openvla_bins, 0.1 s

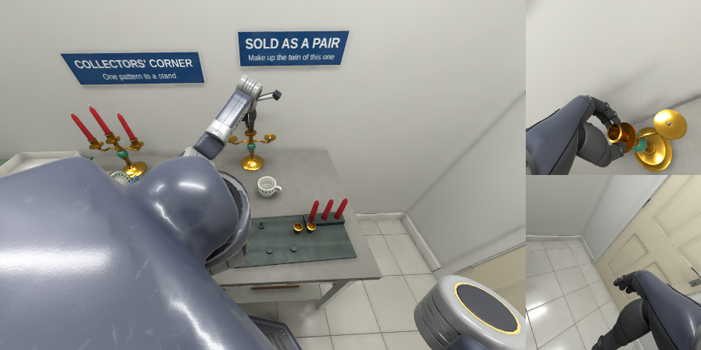R 495 435 235, 0 69 72, 82 -41 40, 96, tips 15 -12 123, 21 106 124, 4 106 125, -13 107 122, -28 104 102. L -54 -207 823, 0 69 72, 23 70 -67, 28, tips 16 -26 124, 25 -69 125, 6 -68 126, -10 -42 56, -22 -42 51. Base. Head 55 46. Camera 664, 0 -69 -72

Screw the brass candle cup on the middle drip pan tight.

128 128 128 128 128 128 255 128 128 128 128 128 128 128 128 128 128 128 128 128 128 128 128 128 128 128 109 107 82 128 128 128 128 128 128 128 128 128 128 128 128 128 128 128 128 128 128 128 128
